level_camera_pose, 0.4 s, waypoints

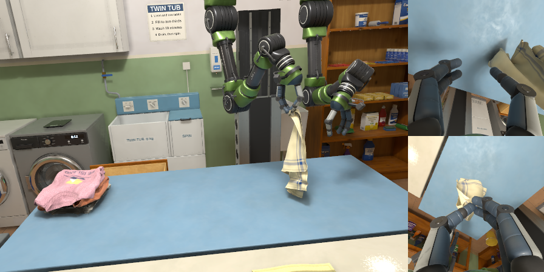R 291 246 1023, 0 100 -5, -74 4 68, 0, tips 0 -9 143, 12 1 146, -12 2 146. L 488 357 1069, -10 100 0, -87 -8 -49, 51, tips 0 34 145, 12 -33 146, -12 -33 146. Base. Camera 1458, -2 31 95, 100 6 0
R573561506500600495426504568000t500500500i500500500m500500500 L622589517490600500413492451051t500500500i500500500m500500500 B500500500

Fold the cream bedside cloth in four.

R573560506500600493425505567000t500522487i500481489m500480489 L623590518487599499413489452051
